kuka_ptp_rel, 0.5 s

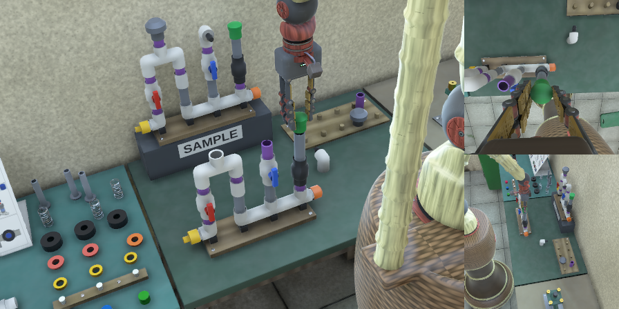R joints -18 5 29 115 0 32 15, 437 131 318, -1 0 -100, 5 -100 0, 37. Torso joints 411. Base. Camera -493 565 1087, 73 -21 -65, -34 -94 -9

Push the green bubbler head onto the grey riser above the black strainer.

PTP_REL {A1 0.10, A2 1.34, A3 1.23, A4 -0.28, A5 0.02, A6 -2.29, A7 -0.12}
GRIP(27.9)
